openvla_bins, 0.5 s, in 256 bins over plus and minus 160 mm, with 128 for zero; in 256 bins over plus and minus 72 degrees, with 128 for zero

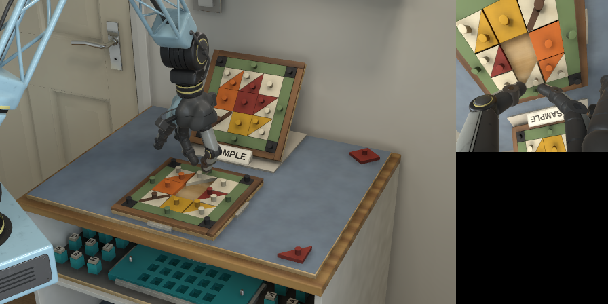R -66 19 1647, 9 85 52, -65 -34 67, 20, tips 0 -23 176, 30 120 161, 0 21 178, -30 119 161. Base. Camera 864, -2 -88 -47

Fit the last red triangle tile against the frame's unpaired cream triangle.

176 159 68 129 183 160 34 128 128 128 128 129 127 128 128 128 128 129 127 128 128 128
